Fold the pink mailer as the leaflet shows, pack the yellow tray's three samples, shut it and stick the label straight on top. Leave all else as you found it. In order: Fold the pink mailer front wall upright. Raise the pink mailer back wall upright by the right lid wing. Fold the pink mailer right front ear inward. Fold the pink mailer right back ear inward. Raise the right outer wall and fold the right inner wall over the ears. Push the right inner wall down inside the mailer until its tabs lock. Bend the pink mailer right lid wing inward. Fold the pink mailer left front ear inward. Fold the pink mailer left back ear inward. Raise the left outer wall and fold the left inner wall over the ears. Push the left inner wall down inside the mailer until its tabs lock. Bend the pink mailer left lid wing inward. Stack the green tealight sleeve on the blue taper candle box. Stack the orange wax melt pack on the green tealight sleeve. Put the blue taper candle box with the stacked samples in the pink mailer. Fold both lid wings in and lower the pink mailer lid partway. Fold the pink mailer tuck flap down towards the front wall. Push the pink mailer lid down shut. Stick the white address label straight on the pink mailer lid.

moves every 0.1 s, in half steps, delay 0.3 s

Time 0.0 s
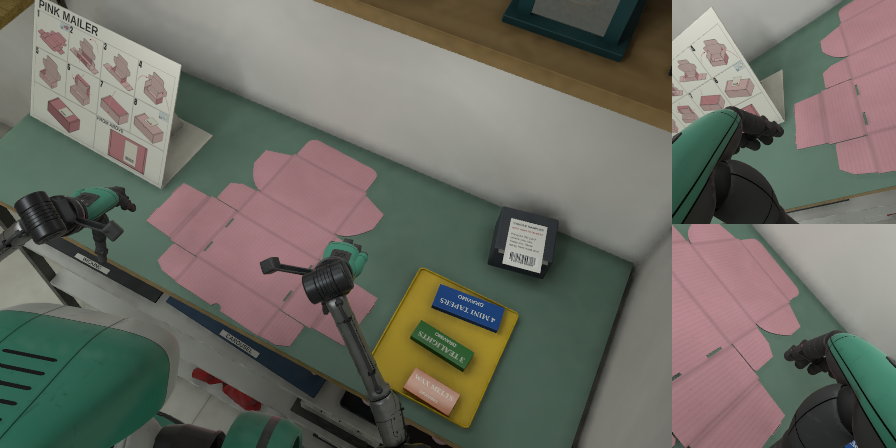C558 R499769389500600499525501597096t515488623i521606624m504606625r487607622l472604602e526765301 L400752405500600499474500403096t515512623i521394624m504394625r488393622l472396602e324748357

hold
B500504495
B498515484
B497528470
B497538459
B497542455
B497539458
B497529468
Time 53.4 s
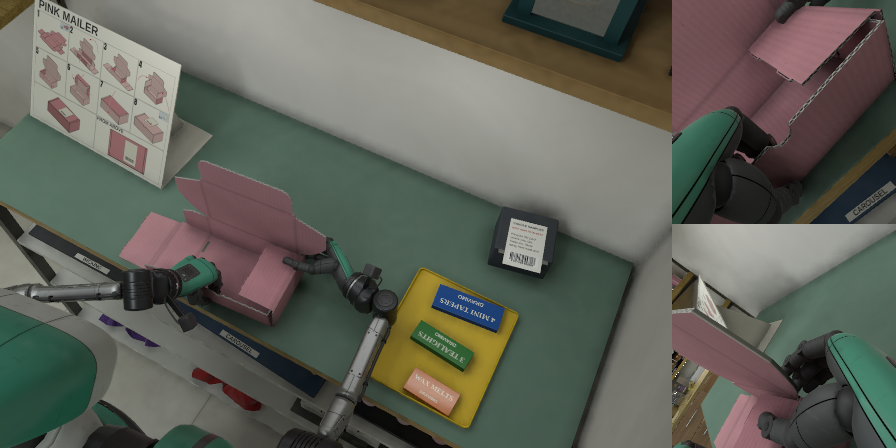C558 R478784411401505509510508599032t521528625i521580625m504569625r487582622l472571609e489771308 L437798395505600505433507426000t517464622i519447625m506451624r488456620l472450609e333763375

L500422500t499516502i501482500m500480501r499475501l500478500e512482519
R502508500 L500420498t499513501i501485500m499487500e514482522
L504428498500506500500t499507501m499491500r500487500l500490500
L510440501500512498500t499501500m498496500r500495500l500495500
L518456502500522496500
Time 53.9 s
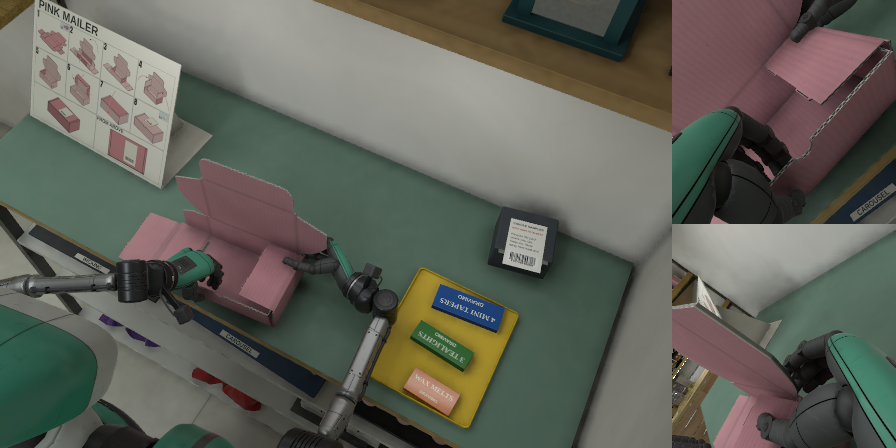C558 R478784411401505509510508599032t521527625i521580625m504569625r487582622l472571609e489771308 L436785394504600505433506426031t516477624i520430625m506432625r488434622l472430610e335759379

L524472503501530494500m499499500r500499500
L528482503501536494500
L528484501501538494500
L530488497503536494500
L533492496503536492500
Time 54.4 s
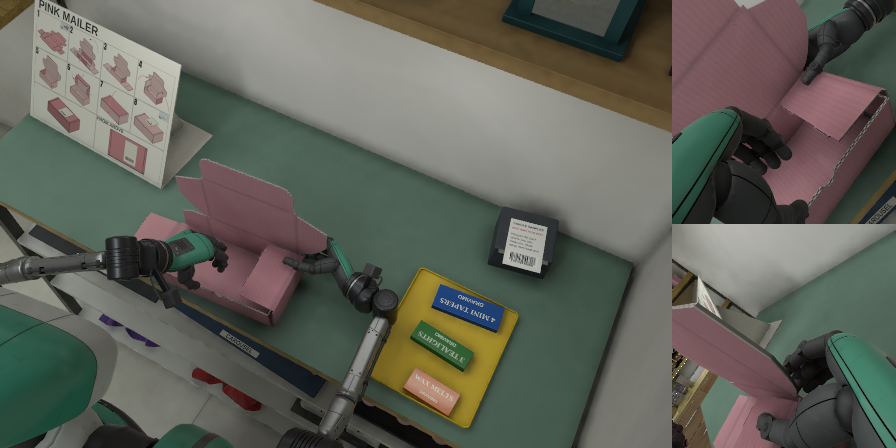C558 R478784411401505509510508599032t521527625i521580625m504569625r487582622l472571609e489771308 L439773394508600505423509436039t515481624i520425625m504426625r488426622l472423609e336755383

L535498494501536492500
L535500494501536494500
L535504490501536494500
L537504490501536494500
L537504490501536492500
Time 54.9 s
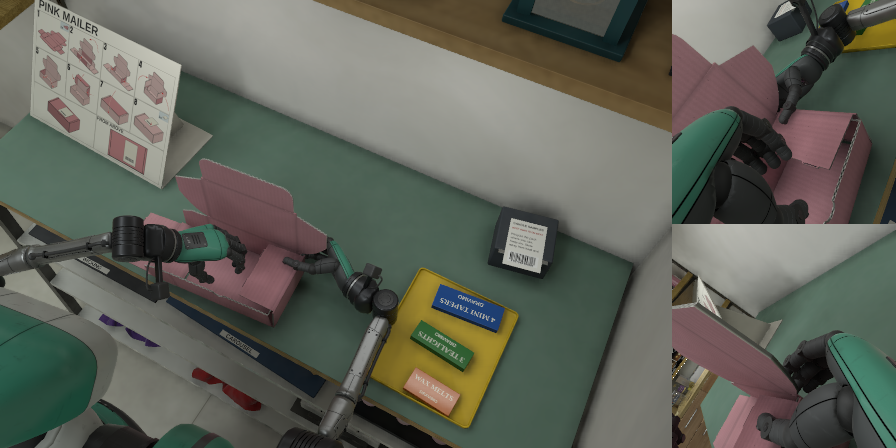C558 R478784411401505509510508599032t521527625i521580625m504569625r487582622l472571609e489771308 L448770393515599503407515466040t515480624i520425625m504426625r488425622l472423609e338753384

L537504490501536492500
L537506490501536494500
L537504490501536494500
L537504490501536494500
L535506490503536494500
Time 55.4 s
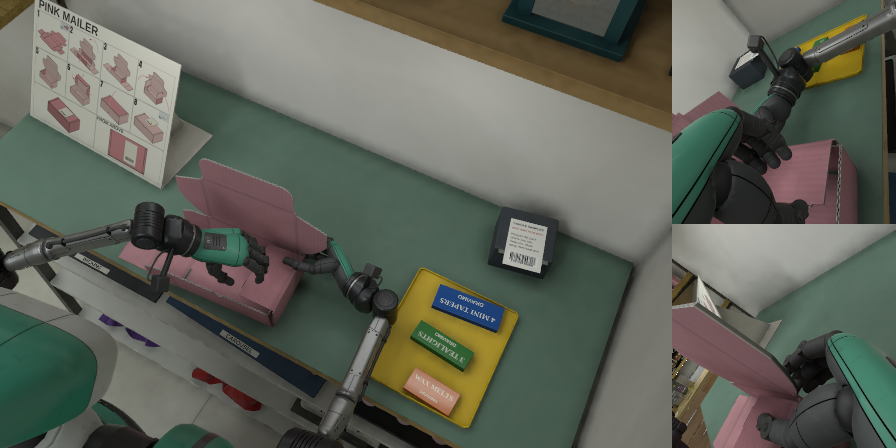C558 R478784411401505509510508599032t521527625i521580625m504569625r487582622l472571609e489771308 L459771390521598497402521501040t515480624i520425625m504426625r488425622l472423609e346753386

L531510490503532494500
L527516493500526496500
L517524496500516498500
L506532499500506498500
L500538500
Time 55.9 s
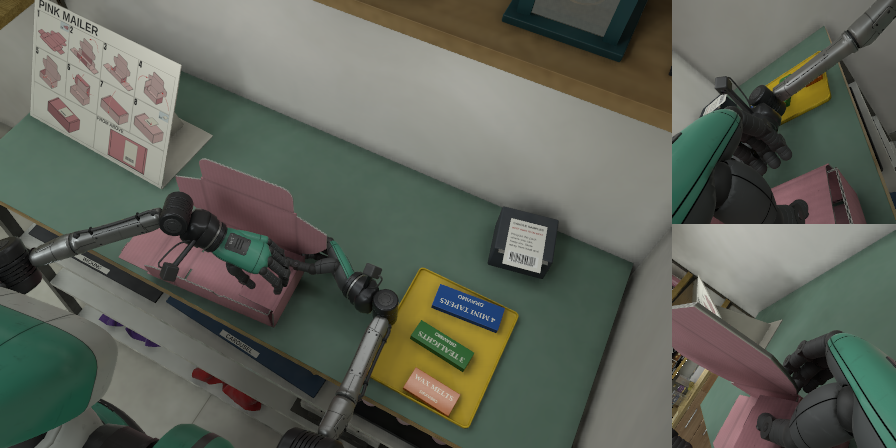C558 R478784411401505509510508599033t521527625i521580625m504569625r487582622l472571609e489771308 L467772387524597492408525529040t515480624i520425625m504426625r488425622l472423609e354753387

L500538502
R502506500 L500538502
L500540502t500501501i501500501e494508495
L500536502t500503501
L498532502
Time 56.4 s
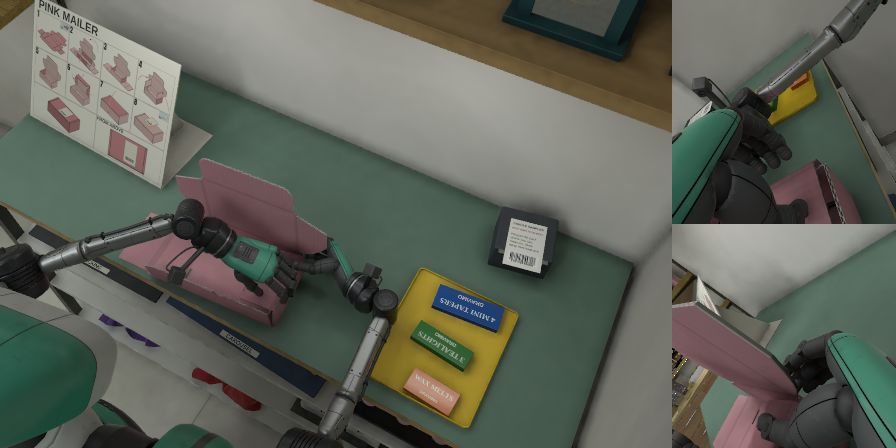C558 R478784411401505509510508599032t520527625i521580625m504569625r487582622l472571609e489771308 L469781387524596490410526536038t515479624i520425625m504426625r488425622l472423609e357756385

L498528502
L498530502t500504500
L498530502t500504501
L498530502t500504501
L498522502t500504501
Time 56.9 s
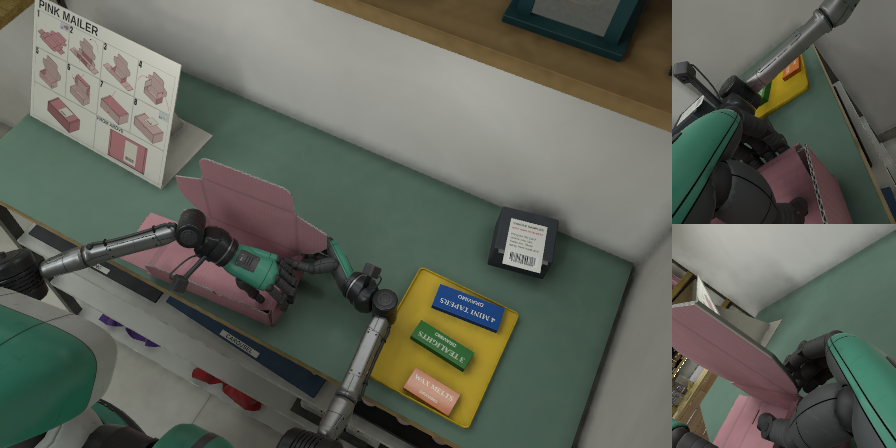C558 R478784411401505509510508599032t520527625i521580625m504569625r487582622l472571609e489771308 L469788387525596490410526536038t515479624i521425626m504426625r488425622l472423609e356757384

hold
Ll500502500
Ll500503500
Lt500500499i500504500m500502501r500503500l500501500
R504502500 L500506500t500499499i500506499m500505500r500505500
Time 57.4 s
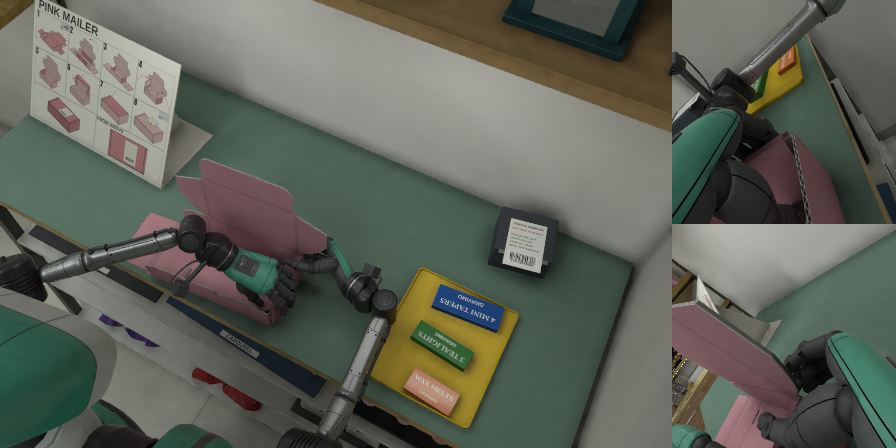C558 R478784411401505509510508599032t520528625i521580625m504569625r487582622l472571609e489771308 L468792387525596491411527536041t515482625i521425626m504426625r488425622l472421609e355759383

R506498499 L502506500i500507500r500505500
R506496499 L504506498t500501501i500506500m500506500r500499500
R506494499 L504504498t501492499i500503499m500502499r500501500
R504492500 L504504498t502474494i499510497m500505498r500504499l500502500
R502488500 L504502498t504459484i499518493m500509496r500506499l500503500
R502488500 L506500497t504460483i499520492m500511496r500506498l500503500
